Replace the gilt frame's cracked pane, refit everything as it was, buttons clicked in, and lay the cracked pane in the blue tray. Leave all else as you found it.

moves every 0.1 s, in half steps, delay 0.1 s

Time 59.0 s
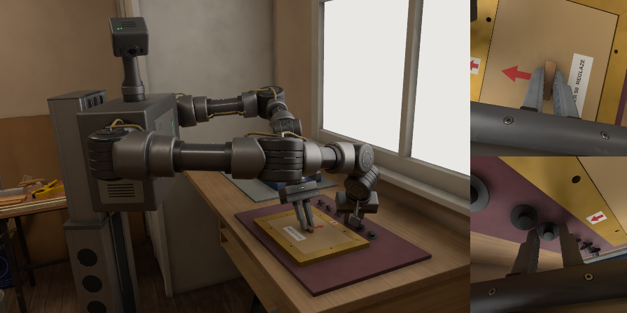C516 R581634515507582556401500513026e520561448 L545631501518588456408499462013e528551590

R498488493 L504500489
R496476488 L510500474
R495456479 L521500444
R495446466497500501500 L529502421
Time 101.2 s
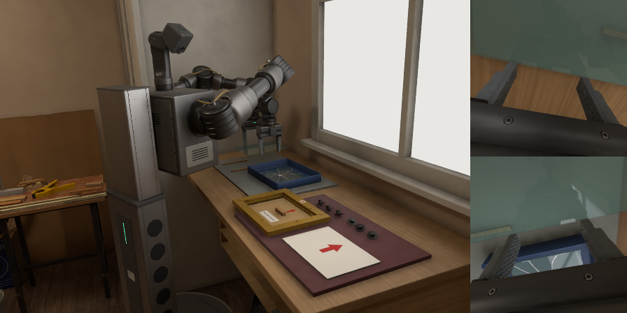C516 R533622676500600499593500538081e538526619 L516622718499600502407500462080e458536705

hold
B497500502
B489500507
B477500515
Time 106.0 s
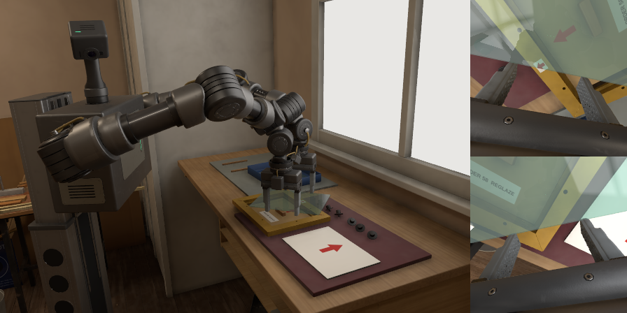C516 R528622511500600499590500457081e489526469 L547621551501600502410500543080e498536586

B544500500
B549500500
B546500500
B537500501
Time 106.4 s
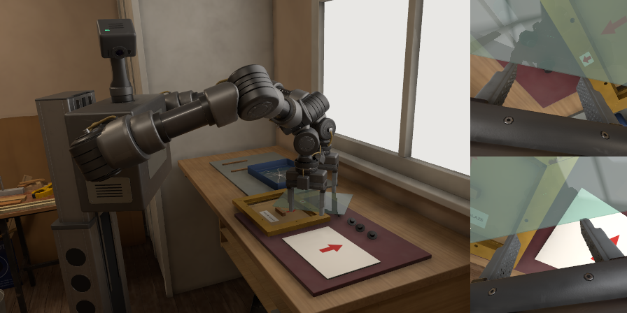C516 R548623510499600499590500457081e507526468 L567622550501600502410500543080e515535585

B523500500
hold
hold
hold
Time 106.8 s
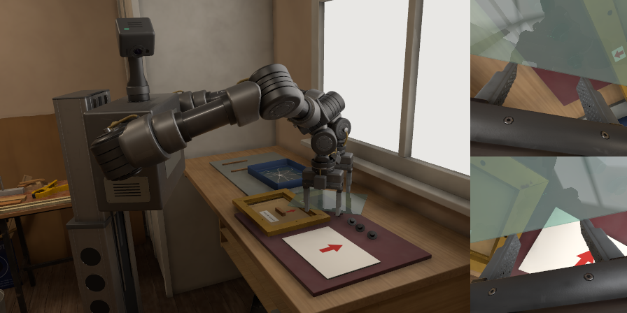C516 R557623510499600499590500457081e518526468 L576622550500600502410500543080e527535585

hold
hold
hold
hold
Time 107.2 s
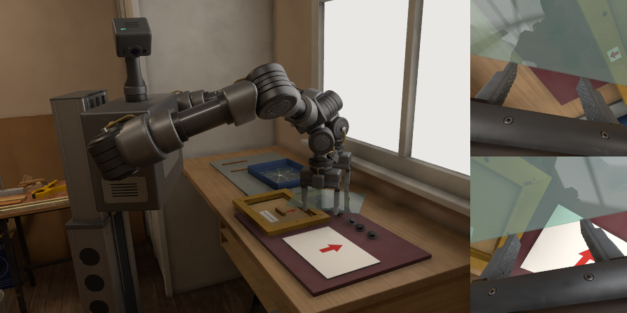C516 R556623509499600499590500457081e517526467 L575622550501600502410500543080e526535585

hold
hold
hold
R497498514503504499500 L493502489497504501500
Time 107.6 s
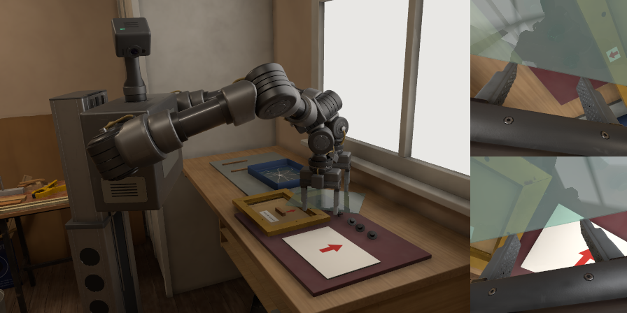C516 R555622509500600499590500457081e517526467 L575622550501600502410500543080e526535585

R483498517503508499500 L486502491497508501500
R460498528503518497500 L472500494495518502500
R442500536505526498500 L463502495495526502500
R432502541505530498500 L459504496497530503500
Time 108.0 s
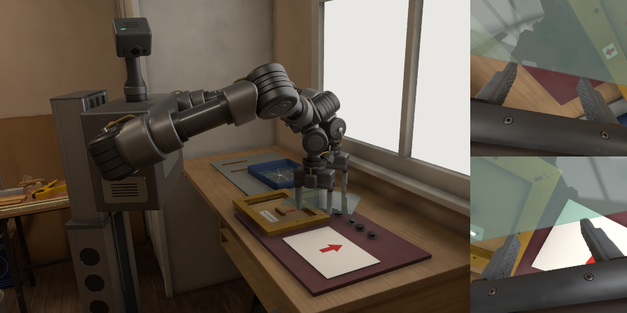C516 R549623512499600498586500449081e517526467 L572622551501600501414500550080e526535587

R429502542503532497500 L455504494497532503500
R428502544503532497500 L453504494497532503500
R430502547503532497500 L451506493497532503500
R432502547503532497500 L451506493496532505500
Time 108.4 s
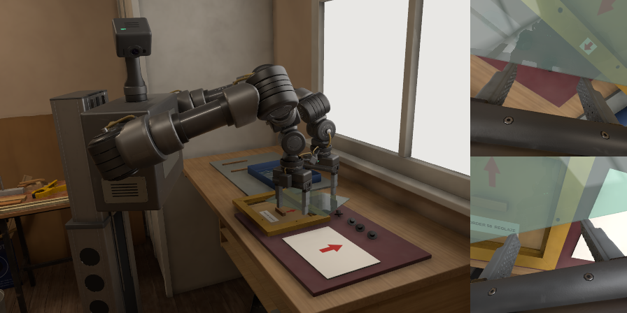C516 R534624519499600498573499431081e518527466 L564624552502600502427500568080e526533594

R434502546503532497500 L450506492496532505500
R436502547503532497500 L448506491496532505500
R436502547503532497500 L446506491496532505500
R440504546501530496500e495504543 L446504491496532505500
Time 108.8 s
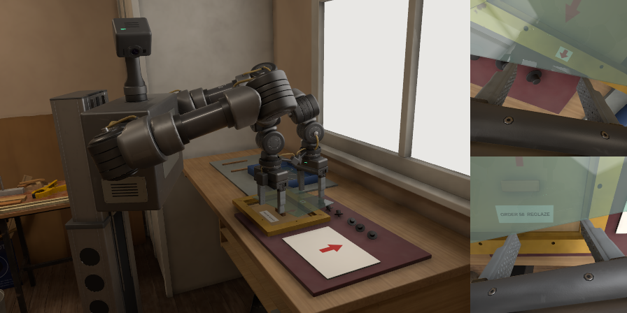C516 R519625527499600498555499417081e518529471 L556625552502600500445501583080e525531599

R446504542501528496500 L448504491499530504500
R462500533501520496500 L459504491499522504500
R482498521501512496500 L469502491498512506500
R498498512 L482500491498506506500
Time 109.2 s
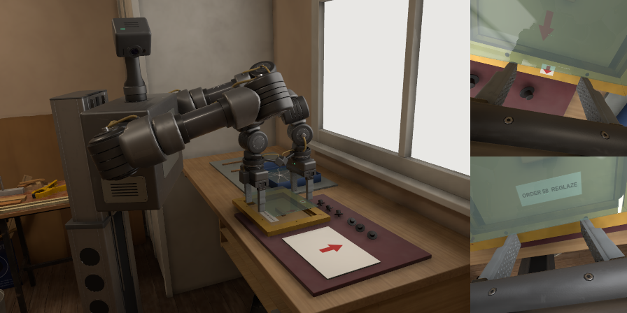C516 R507626533498600498540499408081e517531479 L549626552502600500460501592080e524530602

R506498507503502497500
R509498505
hold
L488500493
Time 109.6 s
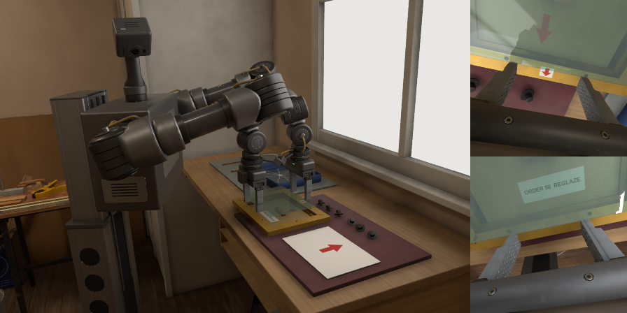C516 R506626534498600498538499408081e517531480 L548626551502600500462500592080e524530602

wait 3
R511502504 L490504492
R511506504 L490508492
R511510504 L492514493
R511514504504500495500 L492516493501500504500e503506486
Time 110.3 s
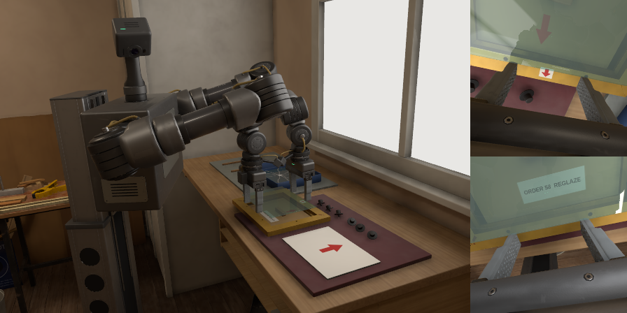C516 R506627534498600498538499408081e517532480 L548627551502600500462500592080e524531602

R511516506 L490518492
R509514503 L490516492
R511510504503500497500 L490514492
R511508506 L489510494
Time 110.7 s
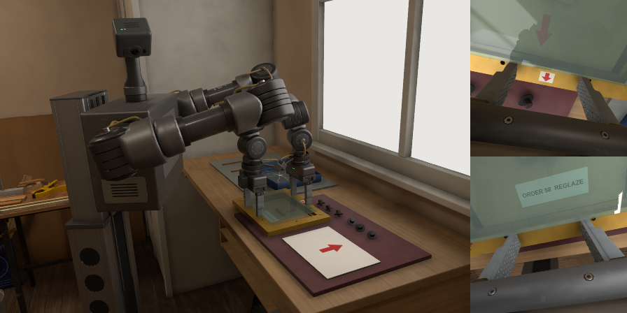C516 R506630534498600499538500408081e518535480 L548630551502600501462500592080e525532600

L489506494
R509500505
hold
hold
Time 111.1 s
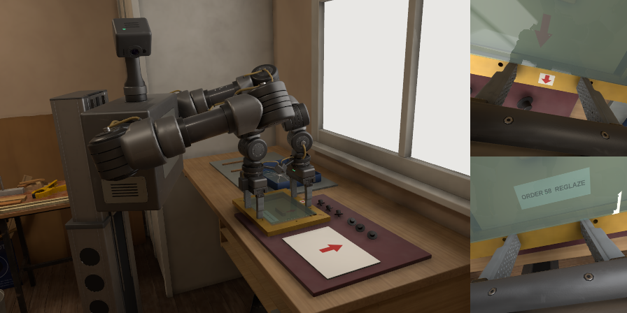C516 R507632534497600499538500408081e518536480 L548631551502600501462499592080e525533600

L490502492
hold
hold
L490500492498500506500
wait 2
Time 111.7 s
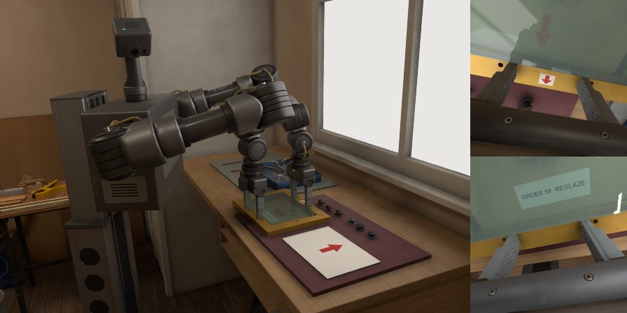C516 R507632534498600499538500408081e518536480 L548632551501600501462499592080e525533600

hold
hold
hold
hold
R509498503
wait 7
R508498503 L491500495
R504498501 L495500496
R500500500 L499500497
R496498499 L503498499
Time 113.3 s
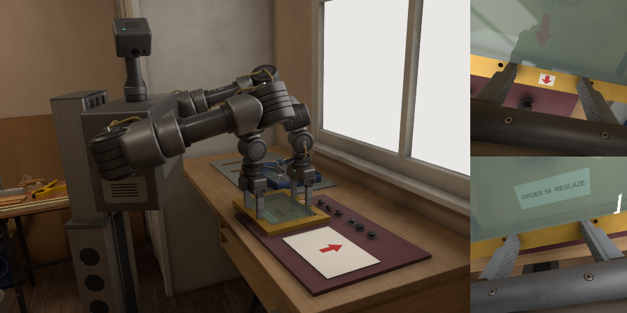C516 R507632534498600500538501408081e518536480 L548632551500600501462499592080e525533600

R494494498 L504494499
R496486499 L504486501
R498476499 L502476501
R498470499 L500470500
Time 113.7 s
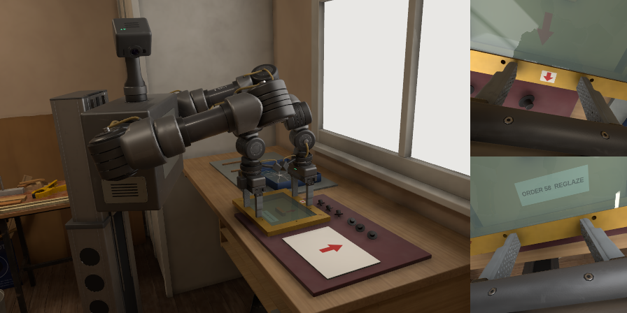C516 R506630534499600501538501408081e518535479 L549630551499600501462499592080e525533600

R498470499 L500470500
R501476498 L500476500
R501488498 L500488500
hold
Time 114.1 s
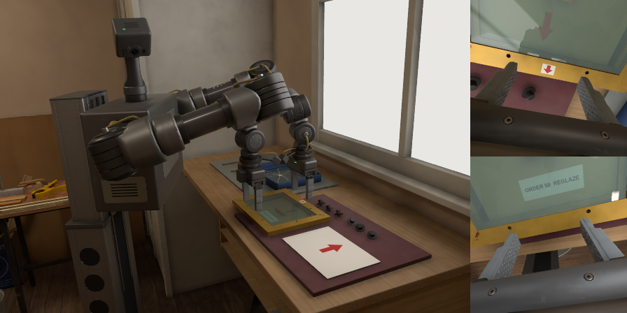C516 R506625534499600501538501408081e517531478 L549625551499600500462499592080e524529601

R499500502
hold
hold
R509500488500506500500
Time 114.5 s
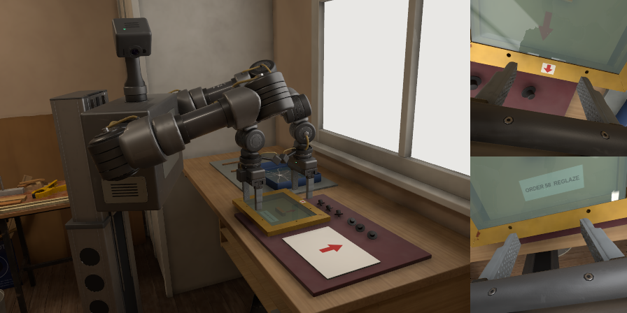C516 R506624534499600501538501408081e517531478 L549624551499600500462499592080e524529601

R519500471500514500500
R542502439500532500500 L500500500
R563502410500546500500e510502408 L499500497500498500500
R575502393500556500500e506500389 L498500487500488500500
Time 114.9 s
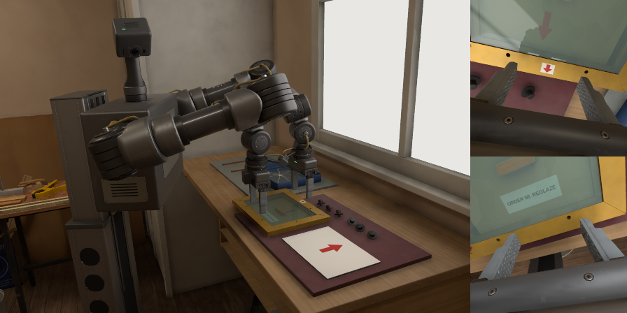C516 R512624525499600501523501403081e518531471 L549624552499600500462499592080e524529601

R577502390500558500500e500504389 L497500473500474500500
R577502388500560500500e494508394 L492500452501452498500
R577502390500560500500e490510400 L489502436501436498500
R577502390500558500500e486512410 L488502428498426499500
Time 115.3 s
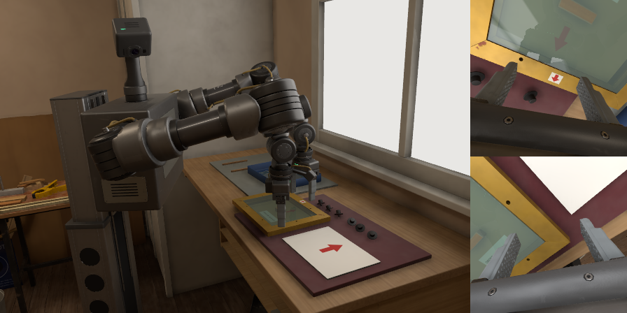C516 R528625502499600501481501402081e519532449 L548624544500600500440500580080e525530597

R579502388500558500500e483510419 L488502423498422499500
R579502390499558502500e482510432 L488504423498422499500
R579502390500558500500e483510443 L487502425498422499500e497504433
R577502390500560500500 L487502425497422501500e493500431
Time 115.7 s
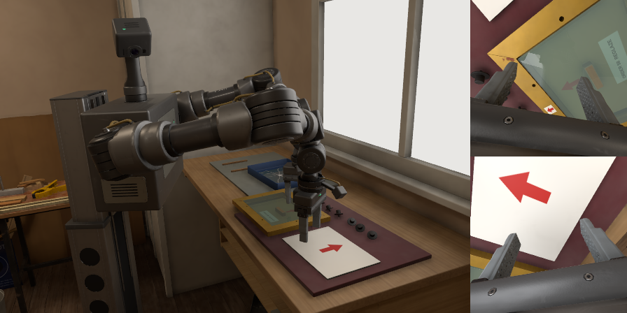C516 R545626479498600502442501419081e515534431 L546625528500600499407501536080e526535585

R577500390500558500500 L487502425498424499500e492508433
R573502395499556502500 L486504427497426501500e490508435
R569502404499552502500 L489502432497430501500e489506438
R551502431498538499500 L494500451498446499500
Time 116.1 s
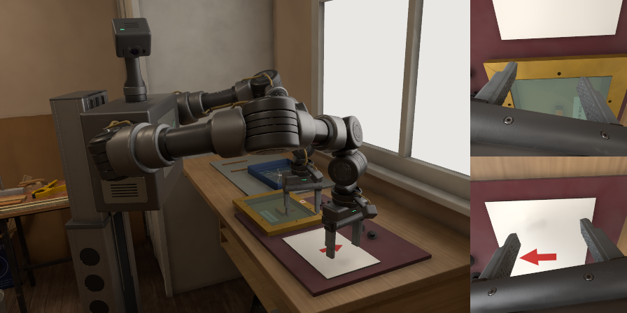C516 R561626457498600503414500449081e513537423 L543626513500600498402500482080e524536571

R529500462499520497500 L496500471498468499500
R511498487498508499500 L498500489498486499500
R503498499 L499500497
hold
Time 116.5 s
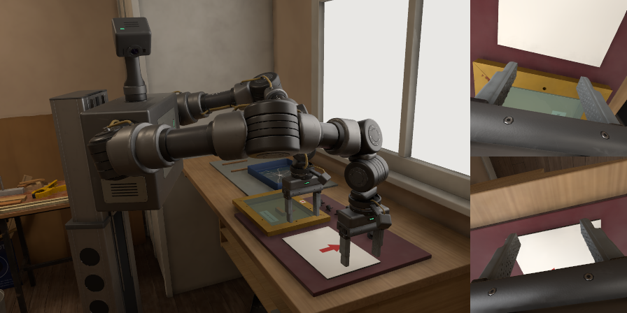C516 R566626449499600502407500462081e513539423 L543626507501600498408500462080e523537564

hold
hold
R499508502 L498508499
R499518502 L497518501
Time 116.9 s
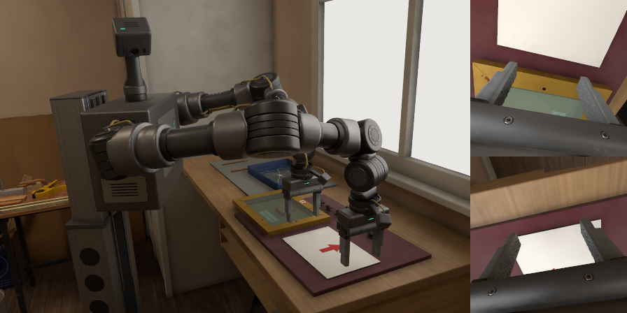C516 R566626449499600502407500462081e514539423 L542626507501600498407500462080e523537564

R499530502 L499530502
R499538502 L500538500
R497540501 L500540500
R497536501 L498536499
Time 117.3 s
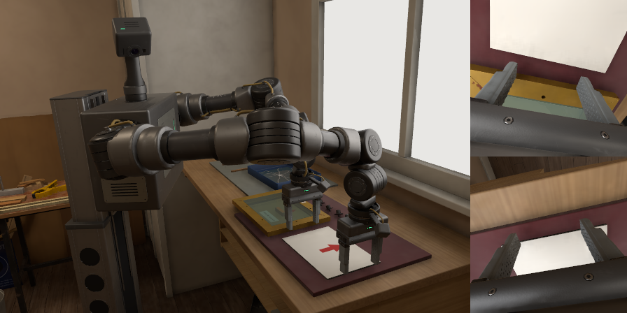C516 R566633449499600502407499462081e514542423 L542633507501600498407500462080e524541564

R499522504 L501522496
R497508508 L503510492
R494502511 L504502489
R493502512 L505502487
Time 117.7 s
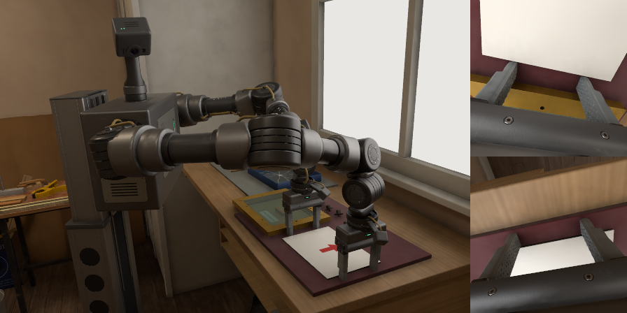C516 R565637450499600502407500462081e515546423 L542636506501600498407500462080e524545562

R497502509
R496500511 L503500491
R496488511 L503488491
R496474511 L503474491
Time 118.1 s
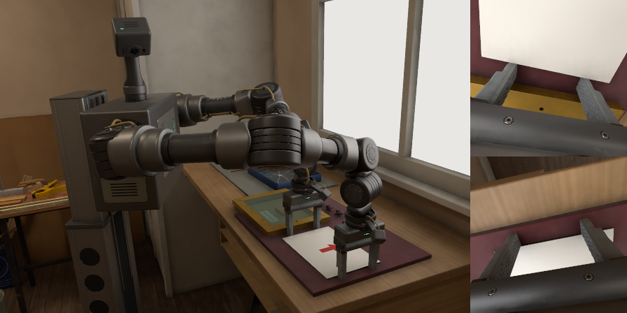C516 R565637451500600501407500462081e515545424 L543636506500600499407500462080e524545561

R496462511 L503460491
R494460517 L499458496
R487468536504498501500 L493468514
R478482560 L486478539e510476553
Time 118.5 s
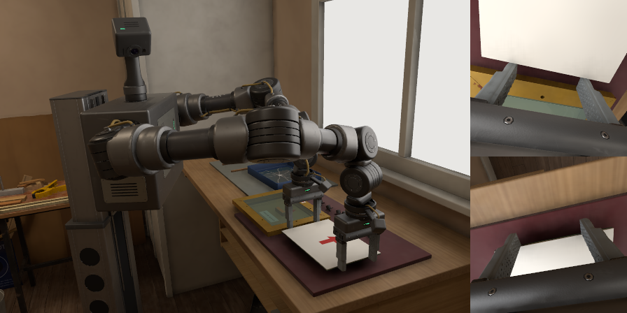C516 R565630451500600501407500462081e514542423 L542630507500600499407500462080e523541561

R468490588e506482524 L473488567e515480582
R458494610e510478538 L463494589e516486602
R452496619e513486545 L460496598
R452498621e514494548 L459496600
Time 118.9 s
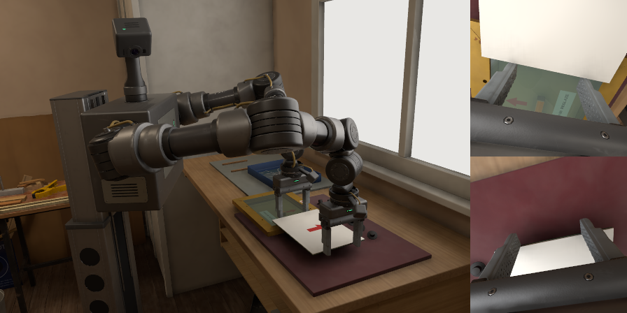C516 R558628468500600500407500463081e515538428 L536628523501600499407501462080e526537577

R452500619 L460496598
R452500619 L458496597
R452498619 L458498597
R452498621e512494572 L459498600
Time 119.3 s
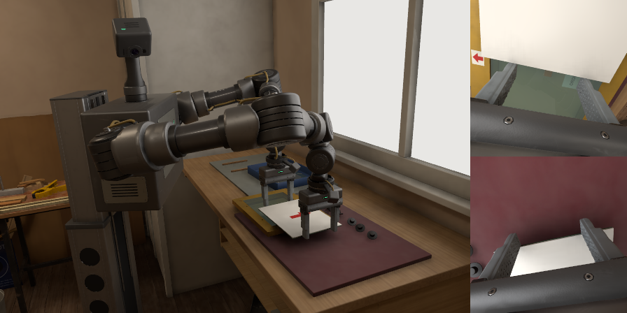C516 R549628489500600500407500463081e518538439 L527628545501600499407501462080e526536599

R452500621e508488582 L459498600
R454502613e505492579 L462500593
R464506587e503504561 L471506566
R476512559e503510539 L482510538
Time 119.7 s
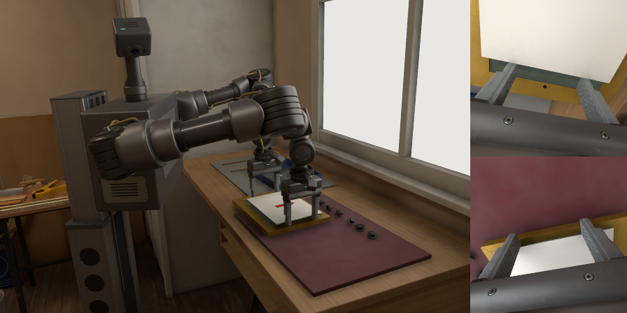C516 R541629511499600500407500463081e520536456 L518629566501600499407501462080e521537620

R488514532 L494512511
R494510517 L501510496
R496506511
hold
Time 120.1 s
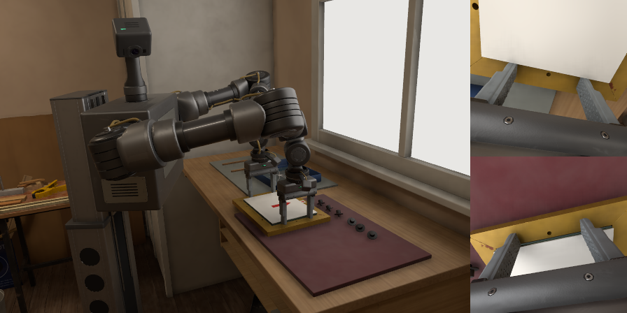C516 R539631515499600500407499462081e521538461 L516631570501600499407501462080e519539626

hold
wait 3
L502496490
R494496511
hold
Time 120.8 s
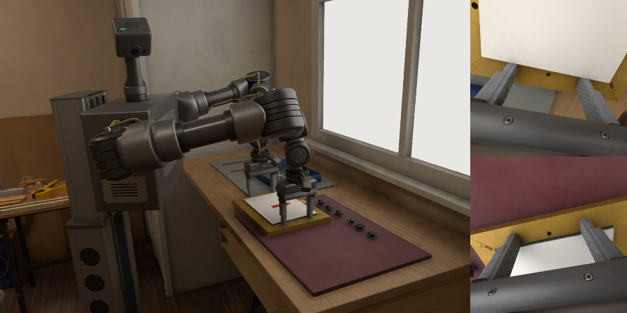C516 R539632515499600500407499462081e521538461 L516631570501600499407501462080e519539626

L502496490
hold
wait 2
R497498508 L502498494
R499500504 L501498498
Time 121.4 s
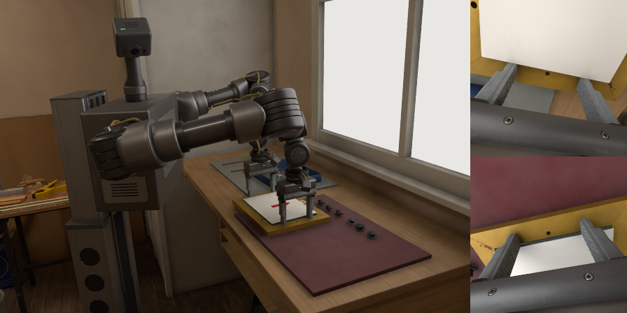C516 R539631515499600500407499462081e521538461 L516631570501600499407501462080e520539626

R501500498 L496500505
R505500487 L493500512
R512498473500500500500 L488500526501500503500e489484519
R516498463496500499500 L487498536504500501500e485470518
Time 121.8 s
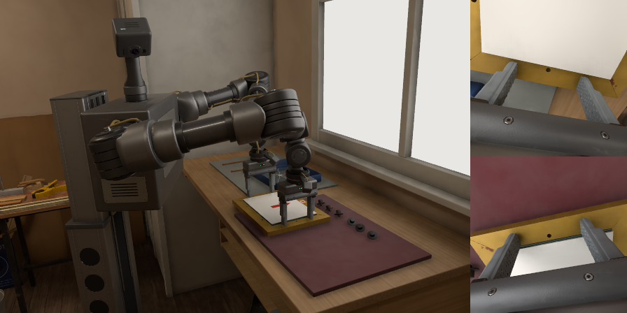C516 R539631514499600502408500462081e521538459 L515631571501600498407500462080e519539629

R512498466 L488496534504500501500e486476516
R509500476 L491500524
R505508487 L495508513
R502516494 L498516506
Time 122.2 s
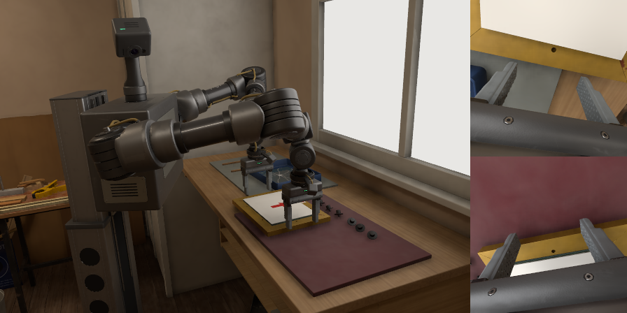C516 R542631507500600500408500462081e520538455 L513631578500600500407500462080e516535632

R501518498 L500516500
R500514500 L501514498
R500508500 L500508500
hold
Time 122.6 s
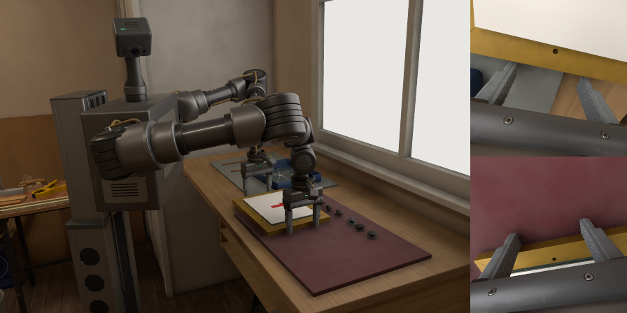C516 R542635507500600500408500462081e521540455 L513634578500600500407500462080e516538633

L500500500
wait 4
L498500499
hold
hold
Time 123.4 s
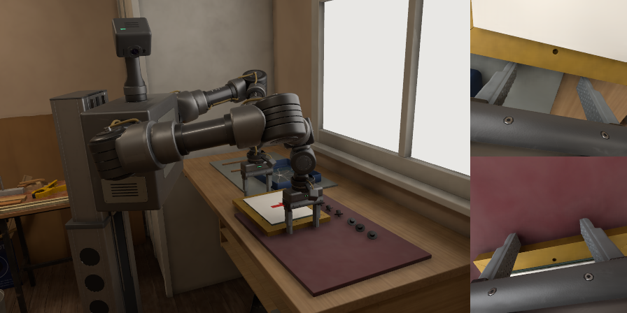C516 R542635507500600500408500462081e521540455 L513635578500600500407500462080e516539632

hold
R498500506 L502500494
R496500511 L504500489
R494500515 L506500485
R493500514 L506500483
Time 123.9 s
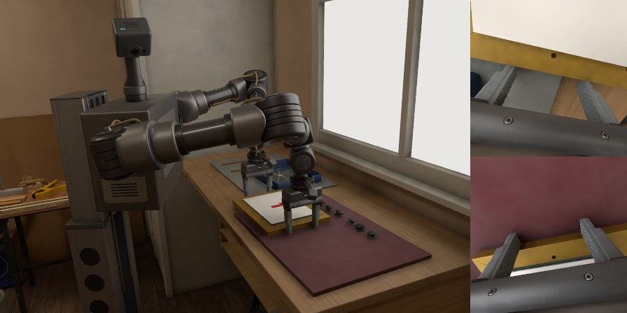C516 R542635508500600500408500462081e521540456 L513635577500600500407500462080e517539631

R492500516500500500500
R494498517 L509498482
R493492519 L509492482
R493486519 L508486484
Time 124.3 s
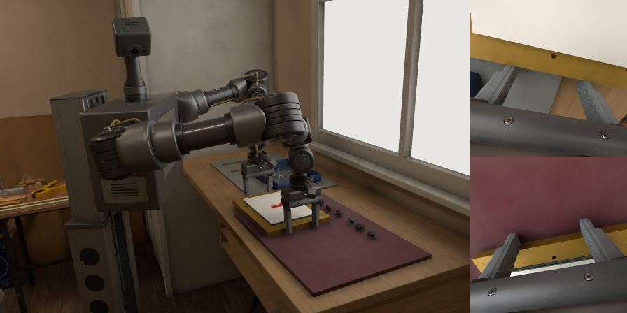C516 R542635508501600497407500462081e521540458 L513635577499600502407500462080e518538630

R492480521 L506478483
R491476520 L506474483
R491474518 L506472483
R494474517 L507474481
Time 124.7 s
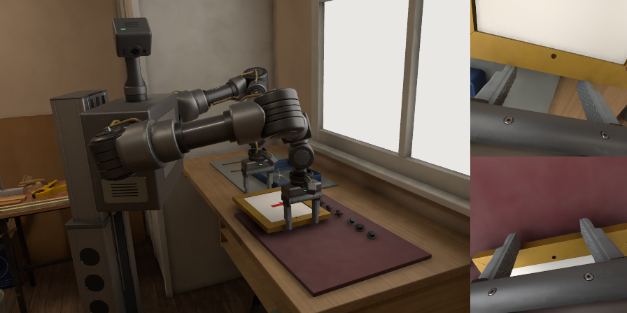C516 R542631508501600497407500462081e521538457 L513631577499600502407500462080e517536630

R497478508 L511476470
R503482491 L518480456
R516488461 L529486426e520484439
R528494436 L542492398
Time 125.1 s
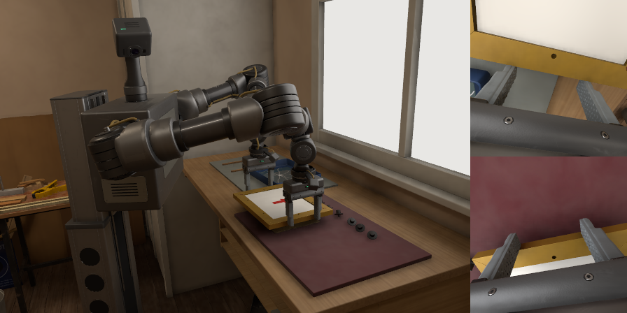C516 R543628505501600497407500462081e520535455 L514628575499600502407500462080e518533627

R533498421e489492432 L547494383
R535498417 L548494379495500496500
R535496417 L548492381
R532494418 L548492381
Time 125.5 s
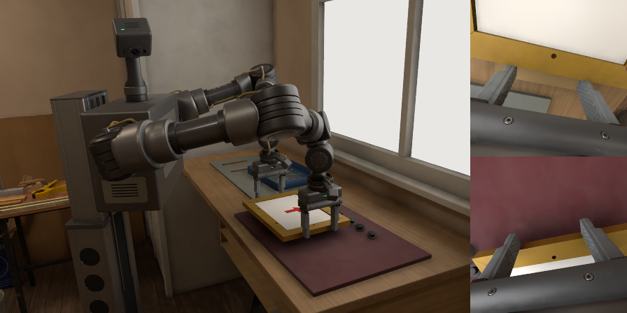C516 R552628484501600497407500462081e518534442 L523628553498600503407499462080e523532609

R532496418 L548494381
R535498417 L547494379e504502397
R535498415 L548494379e497500392
R534496419 L547494383
